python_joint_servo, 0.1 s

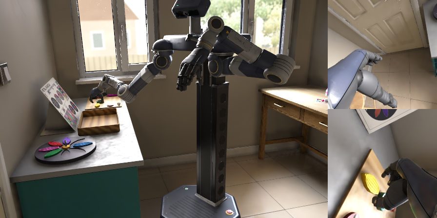R joints 50 51 55 63 -18 -52 -79, 219 -817 48, -34 -46 -82, 80 -60 0, 35, tips 15 12 124, 15 81 126, 6 43 74, -10 41 66, -21 39 60. L joints 79 95 -47 116 90 -97 37, 394 297 343, 0 0 -100, -100 0 0, 96, tips 15 12 123, 21 -106 124, 4 -106 125, -13 -107 122, -28 -104 102. Torso joints 556. Base. Camera 1138 981 547, -63 -72 -28, -74 67 -4
right.servo_j([0.865, 0.894, 0.968, 1.100, -0.312, -0.906, -1.382])
right.gripper.move(0.035)
right.move_thumb(0.015, 0.012, 0.124)
right.move_index(0.015, 0.081, 0.126)
right.move_middle(0.006, 0.043, 0.074)
right.move_ring(-0.010, 0.041, 0.066)
right.move_little(-0.021, 0.039, 0.060)
left.servo_j([1.387, 1.651, -0.824, 2.025, 1.579, -1.692, 0.647])
left.gripper.move(0.096)
left.move_thumb(0.015, 0.012, 0.123)
left.move_index(0.021, -0.106, 0.124)
left.move_middle(0.004, -0.106, 0.125)
left.move_ring(-0.013, -0.107, 0.122)
left.move_little(-0.028, -0.104, 0.102)
torso.move(0.556)
base.move(0.000, 0.000, 0.000)

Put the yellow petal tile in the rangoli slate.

right.servo_j([0.863, 0.890, 0.969, 1.094, -0.310, -0.897, -1.380])
right.move_middle(0.006, 0.043, 0.075)
right.move_little(-0.021, 0.039, 0.059)
